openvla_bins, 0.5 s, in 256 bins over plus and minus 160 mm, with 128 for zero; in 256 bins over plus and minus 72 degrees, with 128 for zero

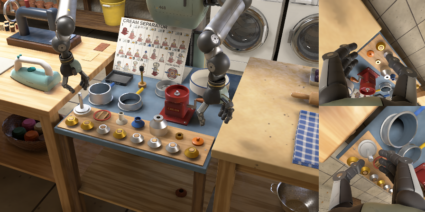R -374 -86 1634, 15 74 65, 82 -46 33, 34, tips 0 -27 145, 23 25 147, 0 25 147, -23 24 146. L 200 49 1323, 1 82 58, -93 22 -29, 69, tips 0 44 145, 23 -43 147, 0 -43 147, -23 -43 147. Base. Camera 1010, -1 -82 -58

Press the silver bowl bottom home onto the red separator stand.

132 169 151 128 128 128 69 128 128 128 128 128 128 128 128 128 128 128 128 128 128 128 128 128 128 142 128 128 128 128 128 128 128 128 128 128 128 128 128 128 128
